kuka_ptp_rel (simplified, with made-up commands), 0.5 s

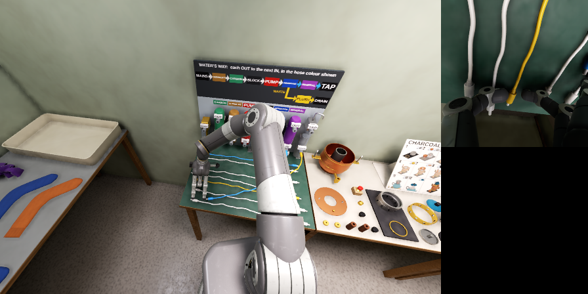R joints 11 68 35 92 -47 40 -149, 593 196 787, -8 20 -98, -99 6 9, 22, tips 0 -23 156, 30 125 157, 0 23 160, -30 122 159. Torso joints 844. Base. Head -8 48. Camera 17 145 1712, 66 -9 -74, -14 -99 0

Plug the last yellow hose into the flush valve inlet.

PTP_REL {A1 -0.27, A2 0.24, A3 -0.04, A4 -0.34, A5 -0.01, A6 0.07, A7 0.05}
GRIP(25.6)
SET_thumb({thumb_x 0.0, thumb_y -2.3, thumb_z 1.5})
SET_base({forward -0.2, left 0.0, turn_left -0.05})
